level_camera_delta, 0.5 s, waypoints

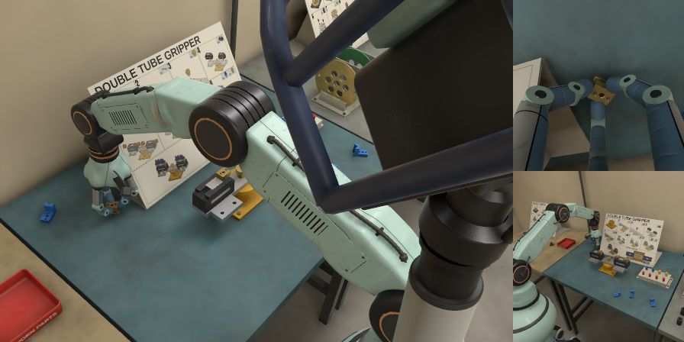R -252 863 776, 1 100 0, -99 1 -11, 18, tips 0 -15 145, 17 8 146, -15 8 146. Base. Camera 889, 6 69 72, 100 -8 0

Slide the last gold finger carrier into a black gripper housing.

R541447455500568500486t500506497i488496495m512497494 B500500500
